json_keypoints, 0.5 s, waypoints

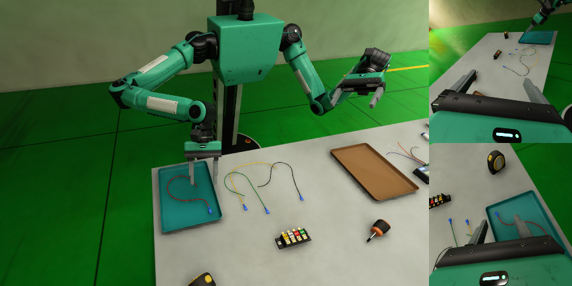R 684 -402 106, 61 -18 -77, -28 -96 0, 60. L 637 145 249, 49 -76 -43, -85 -32 -41, 110. Camera 1054 -495 622, -69 24 -68, 32 95 1
{"right": {"points": [610.5, -379.9, 198.5, 695.2, -363.1, 106.1, 672.8, -440.1, 106.3]}, "left": {"points": [577.6, 235.2, 300.9, 581.4, 123.7, 222.3, 692.2, 165.4, 276.0]}}

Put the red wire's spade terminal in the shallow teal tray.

{"right": {"points": [582.9, -372.1, 233.6, 673.9, -353.6, 146.2, 649.7, -436.4, 145.9]}, "left": {"points": [577.7, 235.2, 300.7, 581.6, 123.7, 222.2, 692.4, 165.5, 275.9]}}
